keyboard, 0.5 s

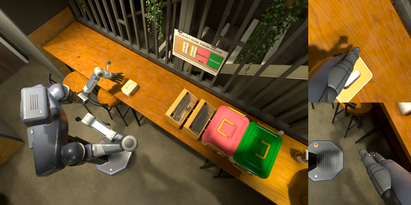R -466 1162 291, -13 81 -57, 18 59 79, 30, tips 55 104 74, 27 143 97, 4 154 101, -18 145 97, -40 123 85. L -316 1200 784, 88 39 -26, 16 -77 -62, 28, tips 55 -104 74, 26 -141 100, 5 -154 102, -18 -144 98, -40 -123 85. Base. Camera 1391, -4 91 42, 100 4 0

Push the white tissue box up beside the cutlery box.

R> w1 x1 L> d2 f52 w2 e1
